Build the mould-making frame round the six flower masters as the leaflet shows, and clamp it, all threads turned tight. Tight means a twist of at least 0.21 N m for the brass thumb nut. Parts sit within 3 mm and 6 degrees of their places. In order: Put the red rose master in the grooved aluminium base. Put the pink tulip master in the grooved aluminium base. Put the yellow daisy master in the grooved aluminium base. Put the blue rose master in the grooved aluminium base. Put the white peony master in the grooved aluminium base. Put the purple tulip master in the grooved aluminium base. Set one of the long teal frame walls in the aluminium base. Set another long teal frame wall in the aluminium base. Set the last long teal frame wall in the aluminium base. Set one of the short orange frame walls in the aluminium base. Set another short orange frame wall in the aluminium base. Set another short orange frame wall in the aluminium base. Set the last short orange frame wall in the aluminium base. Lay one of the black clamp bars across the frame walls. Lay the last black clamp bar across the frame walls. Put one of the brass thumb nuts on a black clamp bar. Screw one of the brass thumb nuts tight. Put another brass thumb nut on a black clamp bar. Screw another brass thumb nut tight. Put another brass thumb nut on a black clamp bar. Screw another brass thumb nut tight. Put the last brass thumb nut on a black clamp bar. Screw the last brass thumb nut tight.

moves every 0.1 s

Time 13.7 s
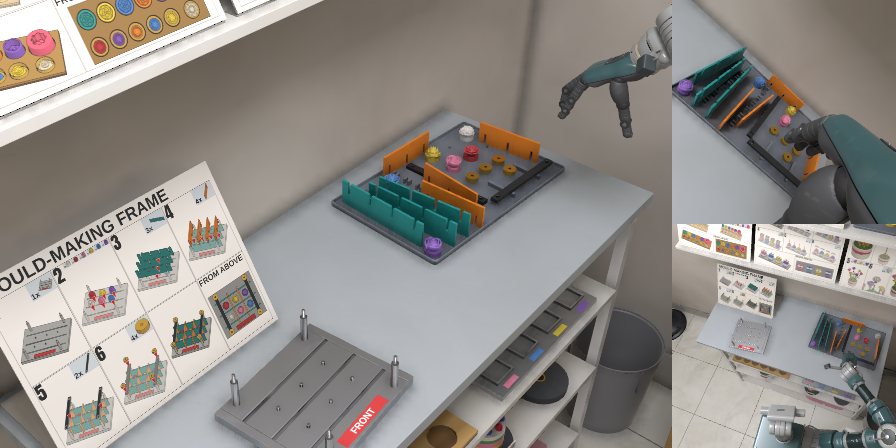C538 R612695574500600500419500559096t515488623i521606624m504606625r487607622l472604602e713626565

R500499498
R500499499
R502499501
R505497504501502501500
R508495507501503501500
R511493511501504501500
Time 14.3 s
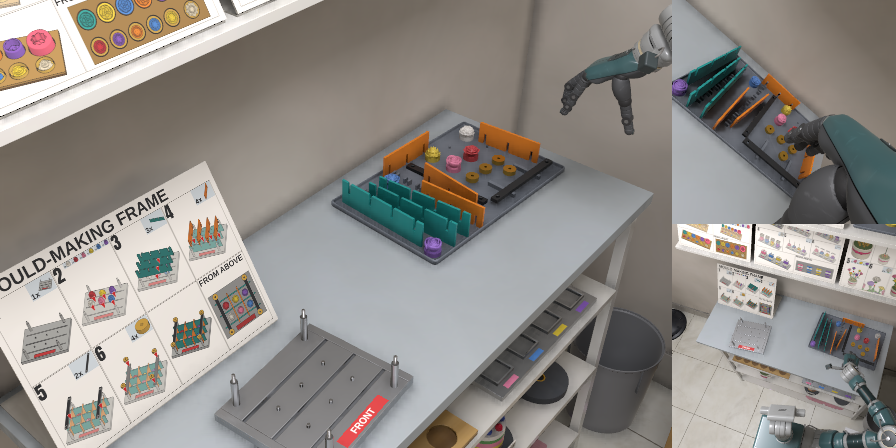C538 R614694576499600500421499561096t515488623i521606624m504606625r487607622l472604602e715627565

R513492514501505502500e516506498
R516491517501505502500e520507496
R519491518501506502500e522510496
R521491520501507503500e524514497
R523491520500507503500e526517498
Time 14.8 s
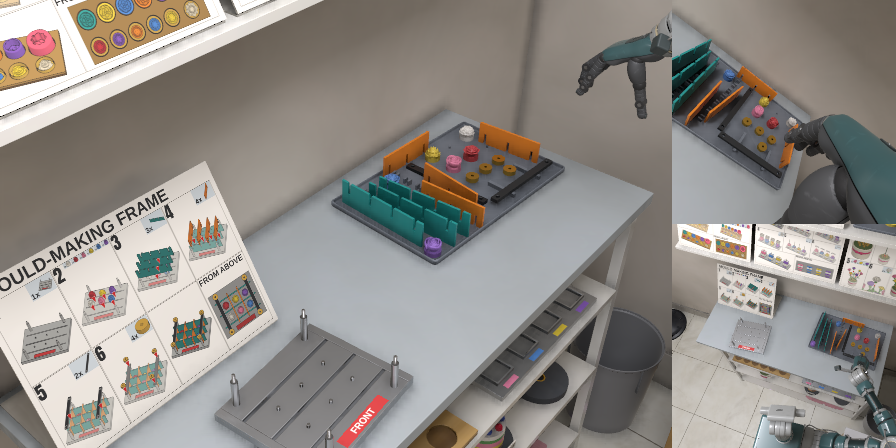C538 R623690586495600502427495569096t515488623i521606624m504606625r487607622l472604602e726631563

R525493520500507503500e527520498
R525495519499507503500e526523499
R525498518498506503500e525526500
R523500516498505503500e523527500
R521503514497505504500e521531501
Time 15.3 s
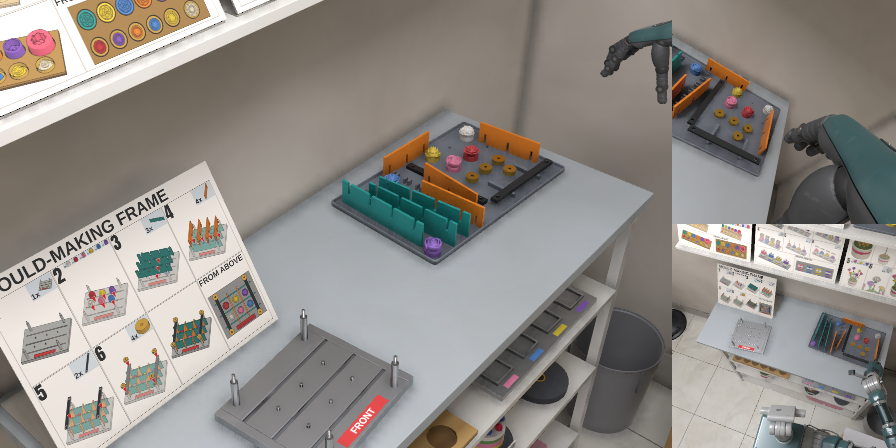C538 R635688596489599500436493576096t515488623i521606624m504606625r487607622l472604602e739643563

R518505511497504503500e517535504
R514507508496502503500e514538506
R509509506496501503500e509537507
R503511503496499503500e504535508
R498511500496497502500e499534510
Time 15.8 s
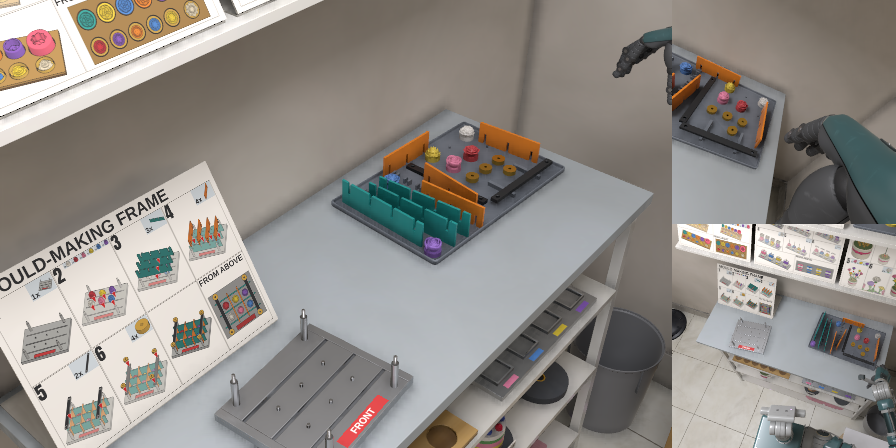C538 R641692601482598493439494579096t515488623i521606624m504606625r487607622l472604602e745662566

R493510497496496501500e494531512
R489509495497495500500e490527513
R485508492498493500500e487524514
R482505490498492500500e483521515
R479502489499491499500e480518514
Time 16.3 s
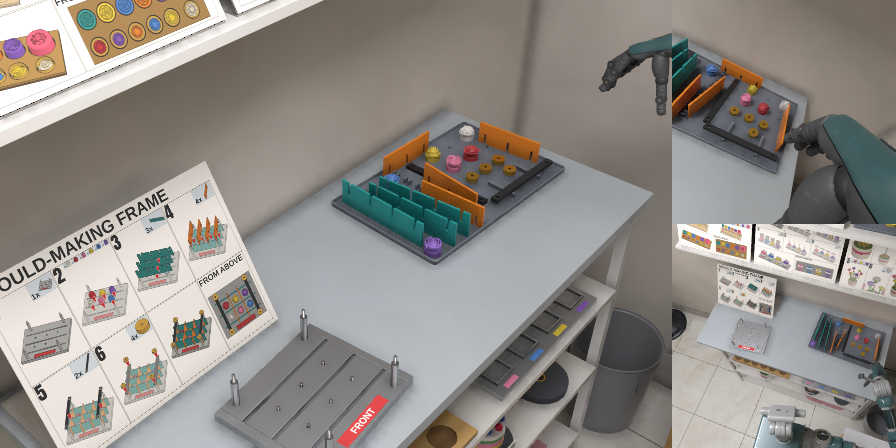C538 R635697598482597486431498572096t515488623i521606624m504606625r487607622l472604602e739676573

R478501488501491498500e479514514
R477499487502491498500
R478496486503491498500
R479495486504491497500
R481493486504491497500e477500511
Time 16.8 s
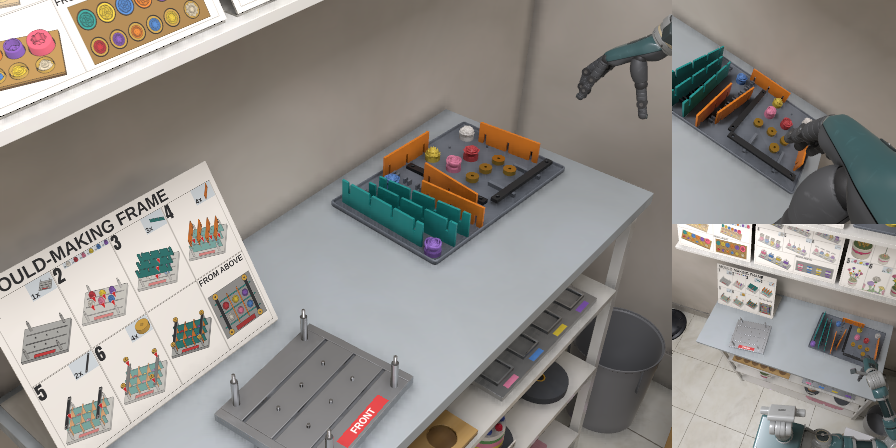C538 R624696593488598487420499560096t515488623i521606624m504606625r487607622l472604602e724685581

R482492487505491496500
R485491489505493497500
R486493489505493497500
R488492491505494497500
R490492491505495497500
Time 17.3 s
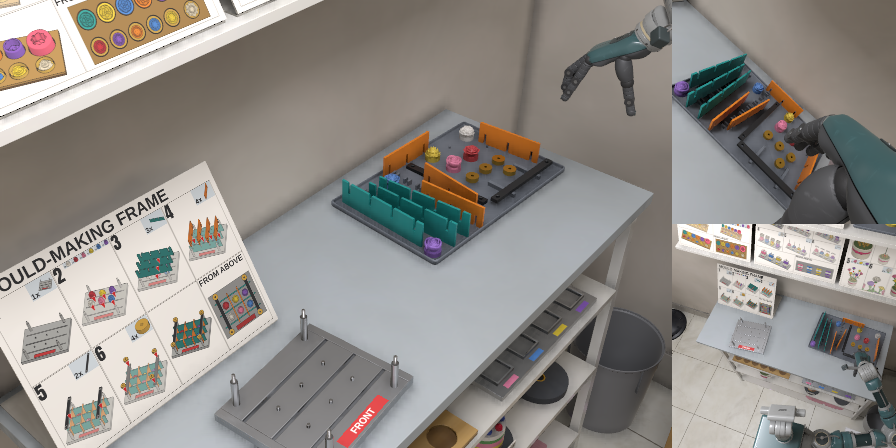C538 R617693588496600494413499549096t515488623i521606624m504606625r487607622l472604602e712684585

R492493492505496497500
R494494493504497497500
R496495495503498498500
R497497497
R499498498501499500500
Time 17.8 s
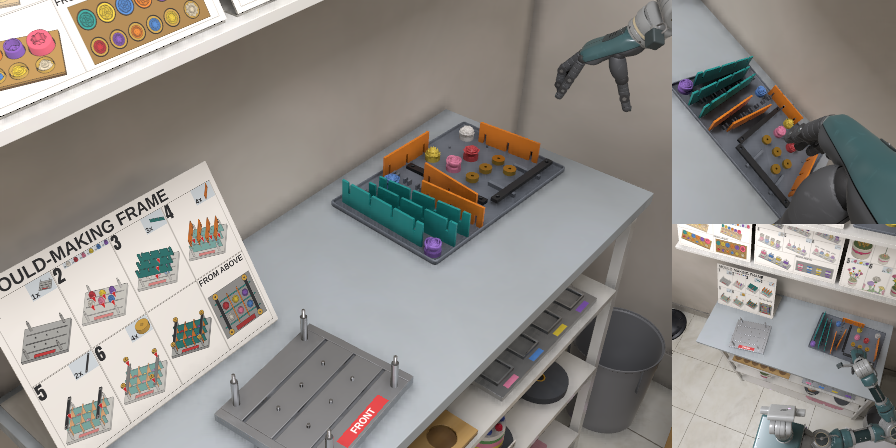C538 R614690586500600500411500545096t515488623i521606624m504606625r487607622l472604602e706684587

hold
hold
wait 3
R500499496
hold
hold
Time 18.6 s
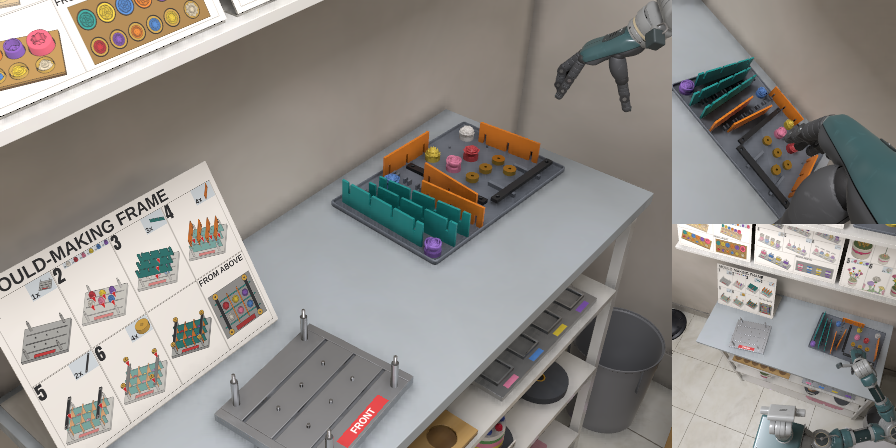C538 R614690585500600500410500544096t515488623i521606624m504606625r487607622l472604602e705684587

Re514476498
Re514476498
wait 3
B503503499
B509511497
B518521495
B526530493
B533537492
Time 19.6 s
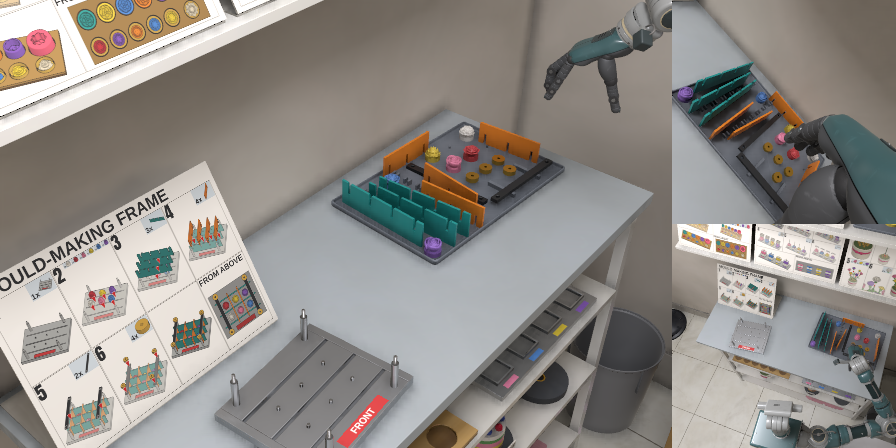C538 R606690584500600500411500545096t515488623i521606624m504606625r487607622l472604602e697684585

B539543490
B543548489
B545551487
B546552487
B545551488
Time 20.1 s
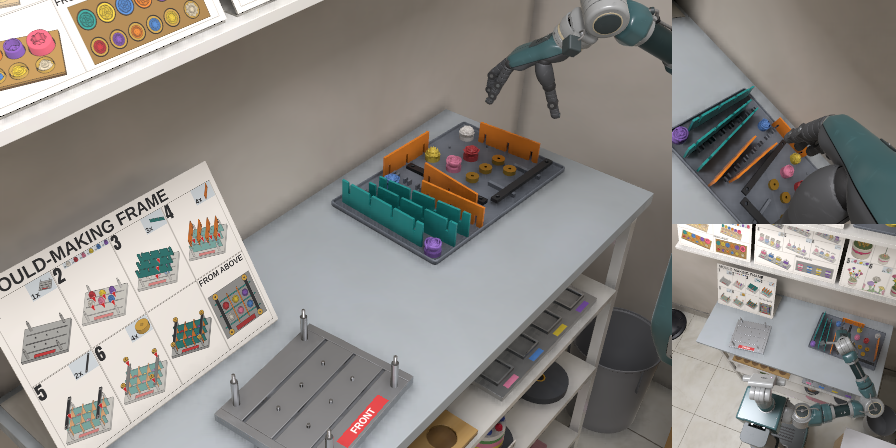C538 R579690580500600500413500549096t515488623i521606624m504606625r487607622l472604602e670684577

B543548489
B539544489
B534538490
B527531492
B520523495
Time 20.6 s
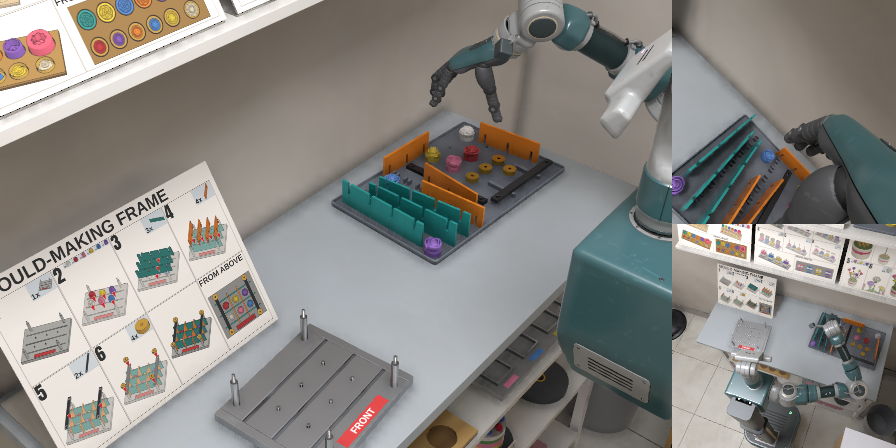C538 R555690578500600500415500552096t515488623i521606624m504606625r487607622l472604602e647684571

B512514497
hold
hold
hold
hold
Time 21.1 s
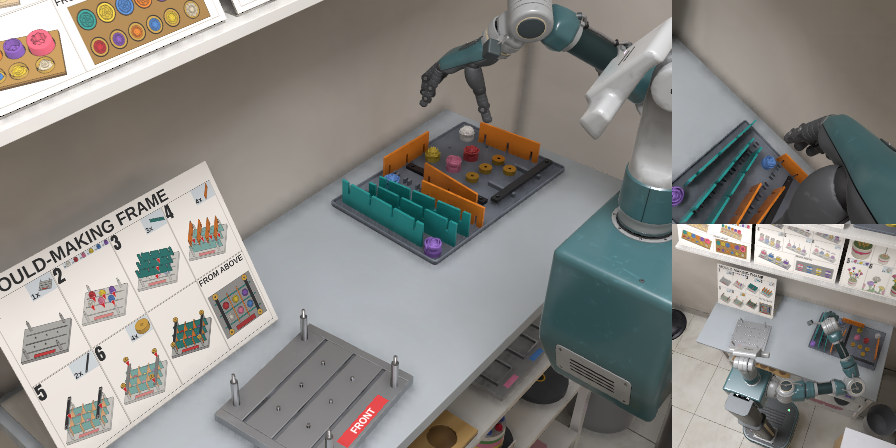C538 R552690578500600500415500553096t515488623i521606624m504606625r487607622l472604602e643684570

hold
hold
hold
hold
hold
